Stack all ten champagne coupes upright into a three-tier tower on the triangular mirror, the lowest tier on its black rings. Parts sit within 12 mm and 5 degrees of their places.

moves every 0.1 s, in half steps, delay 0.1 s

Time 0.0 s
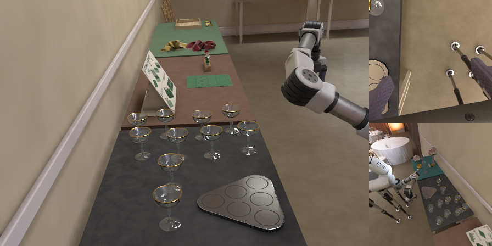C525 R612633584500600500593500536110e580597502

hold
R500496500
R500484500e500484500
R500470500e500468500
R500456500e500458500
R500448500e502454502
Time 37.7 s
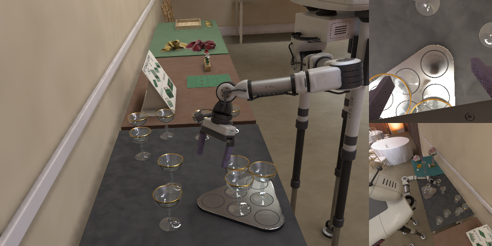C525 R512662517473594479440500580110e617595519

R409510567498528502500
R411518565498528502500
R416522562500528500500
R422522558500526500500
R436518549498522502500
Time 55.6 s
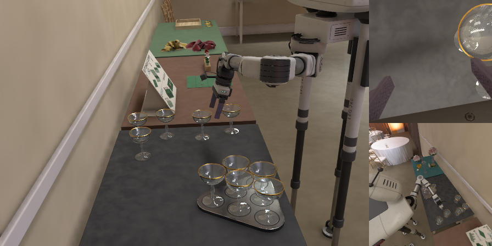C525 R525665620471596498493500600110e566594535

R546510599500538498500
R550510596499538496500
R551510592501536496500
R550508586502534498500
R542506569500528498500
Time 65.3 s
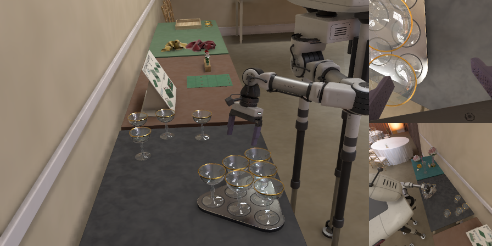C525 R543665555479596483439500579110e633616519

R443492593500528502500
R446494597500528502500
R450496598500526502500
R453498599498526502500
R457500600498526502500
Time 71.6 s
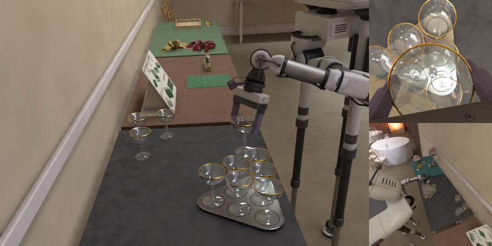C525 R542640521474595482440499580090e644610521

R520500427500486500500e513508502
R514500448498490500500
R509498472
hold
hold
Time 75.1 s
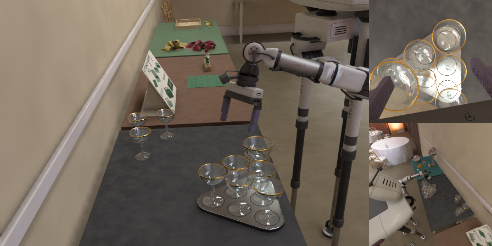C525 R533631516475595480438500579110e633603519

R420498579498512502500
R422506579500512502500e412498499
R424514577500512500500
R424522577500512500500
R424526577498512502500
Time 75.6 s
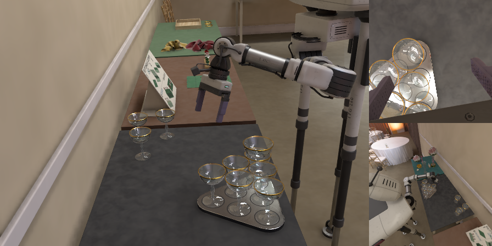C525 R512632537472594483447500585110e610600518

R424532577498510502500
R425534574500512502500
R427536574500512502500
R427538574500512502500
R427540576500512502500
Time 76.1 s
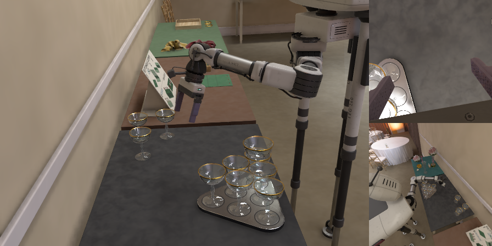C525 R489641560469594485458500591110e582602525

R427540574499512504500
R427542574499512504500
R427544574500512502500
R429544571500512502500
R429542571500512502500
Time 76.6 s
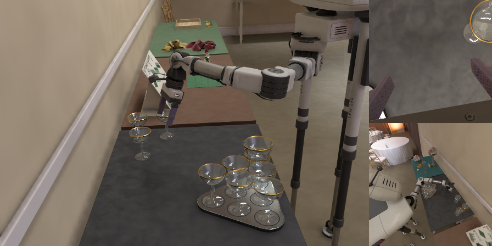C525 R471652578467594488467500594110e565606534

R429542571498512502500
R429542573498512502500
R429542571500510502500
R433540564500510502500
R447532551500508502500
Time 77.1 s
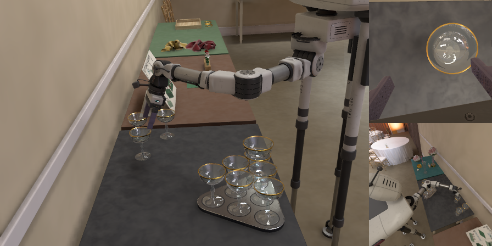C525 R452663597465593491477500597110e547611551

R461522538501506504500
R478510521
R493504505500502502500
hold
hold
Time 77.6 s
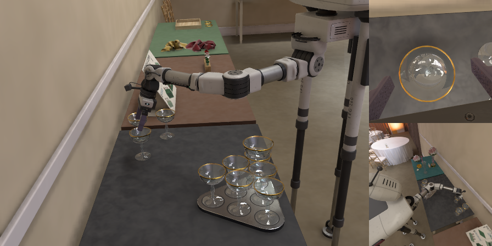C525 R443669606463593493482500598110e540614560

hold
hold
R498524490
R497548484
R495560487
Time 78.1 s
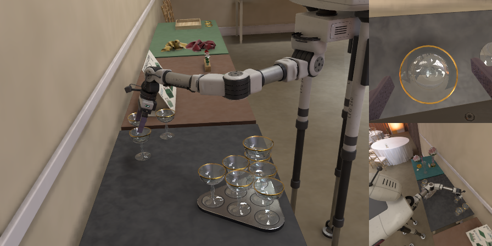C525 R443672604463593494482500598110e541615560

R495556495
R496546499
R498534498
R500520498
hold
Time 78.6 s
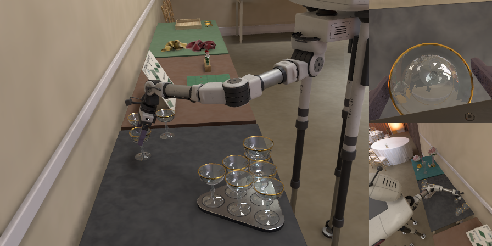C525 R442684603463593494482500598110e541621560

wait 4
R500498500
hold
hold
hold
R500500500500500500475
hold
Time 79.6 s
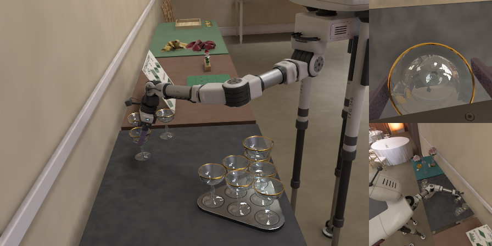C525 R442684603463593494482500598110e541622560

hold
hold
hold
hold
R502486500
R503462495e501486494
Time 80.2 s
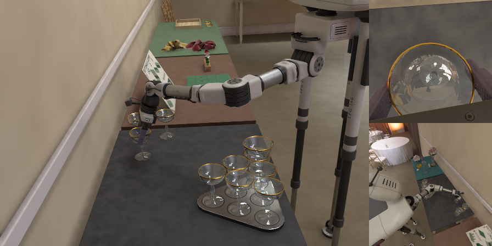C525 R442684603463593494482500598093e541622560

R516440480e511476475
R539432460e533474449
R555434440e549474431
R564442430e557470427
R567448427e562472431
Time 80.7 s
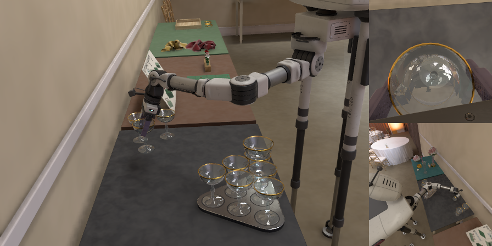C525 R449670595463593493482500598093e547616550

R567450427500498498500e565476436
R567448427
R569452427
R570454423
R570456423
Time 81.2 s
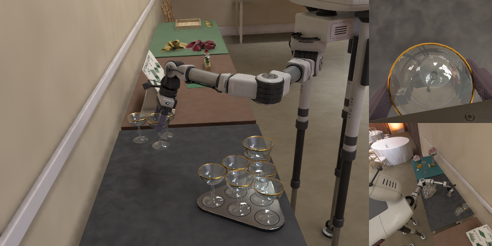C525 R469655574463593493481500598093e570608530

R570460423
R570462423
R572466422
R572470422
R572472420
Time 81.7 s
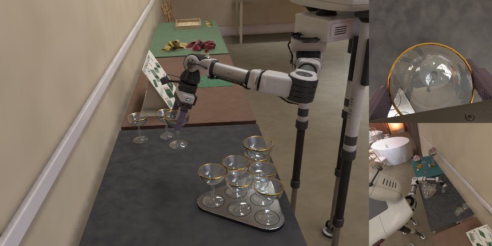C525 R488645553463593493481500598093e594605521

R574476420e588504482
R573480418500498500500e585508487
R573486418e586510491
R572488422e583508496
R569496427e573514500
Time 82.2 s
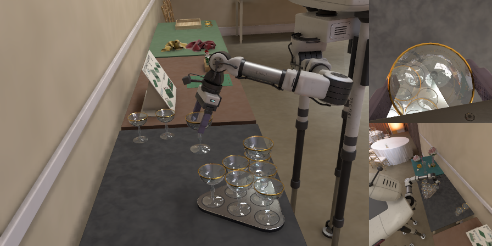C525 R506640534463593492480500598093e613606518

R557496438
R543498451
R529500470
R514500487
R504500497
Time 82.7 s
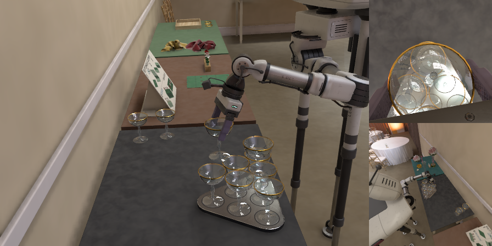C525 R520639519463593493480500598093e628609518

hold
hold
R511510494
R520520486502500500500
R525526483e523526504
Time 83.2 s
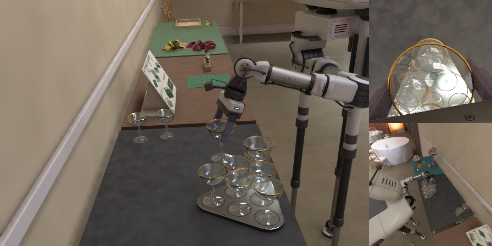C525 R522641518463593493480500598093e630610518

R525528483
R518526488
R513522493
R508520498
R502514500
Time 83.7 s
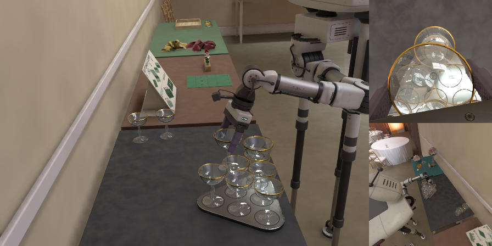C525 R527648514463593493480499598093e636616519

R500506500
hold
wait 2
R500502500502500498517
hold
hold
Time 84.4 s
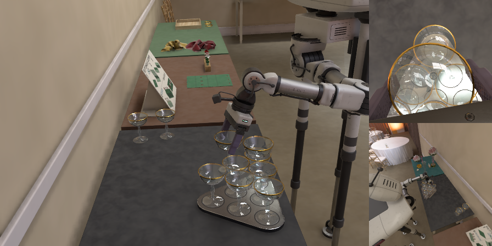C525 R527649514464593493480499598093e636616519

hold
hold
hold
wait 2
R500468498
R498438502
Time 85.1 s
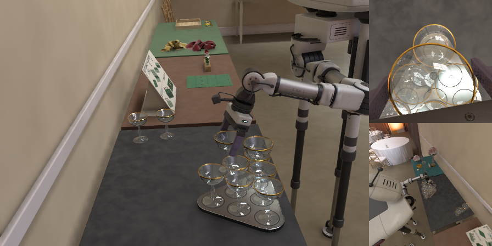C525 R527650514464593494480499598110e636616519

R489424525
R478428551498504500500
R467448578498506500500
R460470596500506500500
R457484600500506500500
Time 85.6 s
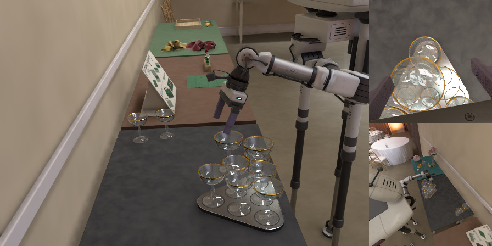C525 R522633524464593494483500598110e629606518

R457492602500506500500
R456496605502506500500
R455498603500508500500e423488503
R457506602500508500500e420488508
R457514602500506500500e419488512
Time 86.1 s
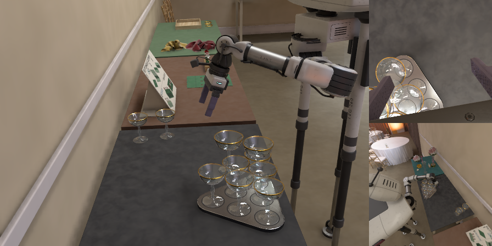C525 R510630552464593496488500599110e611600518

R457522602500506500500
R457526600500508502500
R458530598500506502500
R458534598500506500500
R458536598500506500500
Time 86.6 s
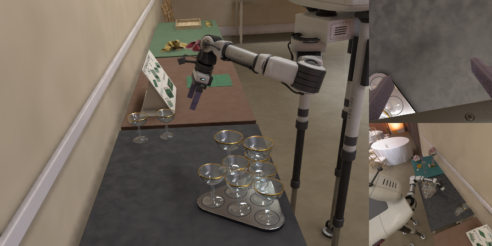C525 R499636579464593498494500600110e589597523

R458538598500508500500
R460540596500508500500
R460540596500506502500
R460542596502506502500
R460542596502506500500
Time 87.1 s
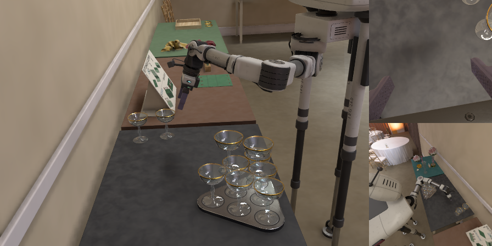C525 R488647605464593500500501600110e565598535

R460544596500506500500
R460544596500506502500
R460542596500508502500e435526574
R460542594500508500500e440528577
R461542591500506500500e446526578
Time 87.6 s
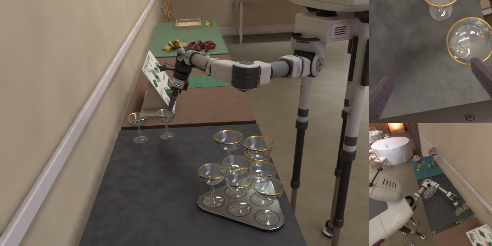C525 R477659631464593502506500600110e546604553

R464540587500506502500e453524579
R471534571500506502500
R478524551
R487510525
R496502509
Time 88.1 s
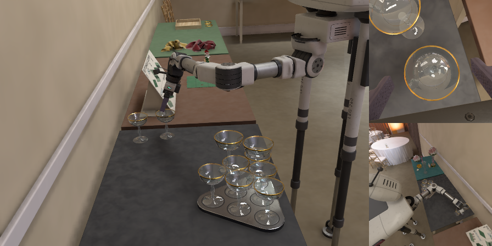C525 R468669652464593504511500599110e534610572

R500500500
hold
hold
hold
R502522489
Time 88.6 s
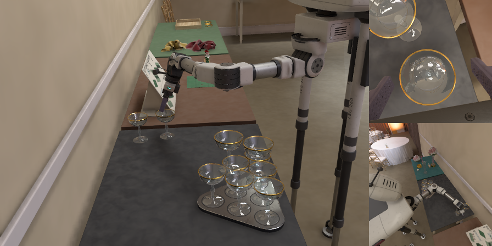C525 R467669653464593504511500599110e534610572

R502546481
R499558484
R497558495
R498548498
R498536500
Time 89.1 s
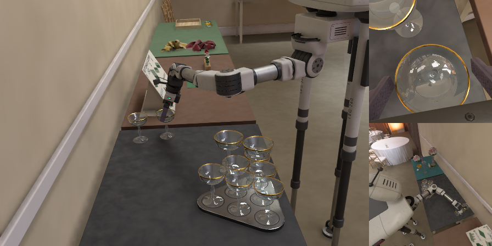C525 R467682650464593504511500599110e535616571

R498518500
hold
hold
R500500500500500500475
hold
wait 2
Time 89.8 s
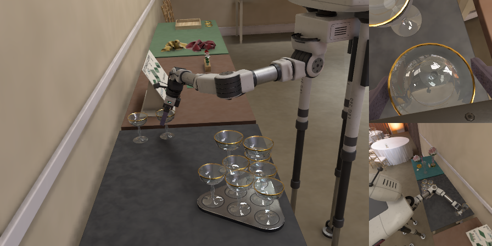C525 R467684650464593504511500599110e535618571

hold
hold
R502496500
R503474495500498500500
R507448486500494500500
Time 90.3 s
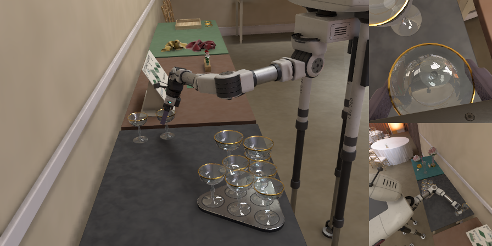C525 R467684650464593504511500599092e535618571

R527436462500488500504
R546438436500482500500
R555446420500478500500
R560452414500478498500
R562456412500480498500
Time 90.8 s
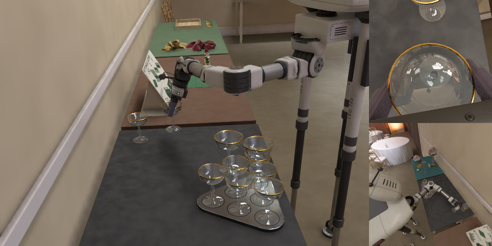C525 R477669635463593499496500600092e541609559

R562454412500480500500
R562456412500478500500
R562456412500478498500
R562458412500478498500
R564460412500478498500
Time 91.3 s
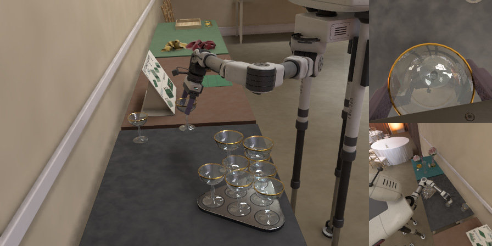C525 R494657612465593492477500597092e558602540

R563462410500478500500
R563462410500478500500e593486447
R565466409500478498500e596490452
R565468407498478498500e598492460
R565472407498480500500
